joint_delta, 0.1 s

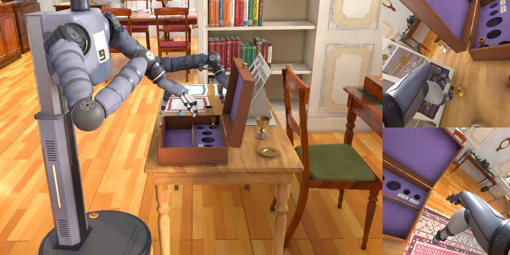R joints 41 49 -47 136 34 -96 62, 448 -159 237, 2 -2 -100, 100 0 2, 96, tips 15 -12 123, 21 106 124, 4 106 125, -13 107 122, -28 104 102. L joints 31 38 -14 73 64 -71 -44, 597 383 92, 0 0 -100, -75 67 0, 23, tips 15 -28 125, 24 -66 126, 6 -66 125, -10 -40 66, -22 -39 59. Torso joints 736. Base. Camera 673 -1490 742, -12 91 -39, 99 13 -2

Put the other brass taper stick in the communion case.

L499500500501499500501502t500502500i500498500m500498500r500500500l500500500
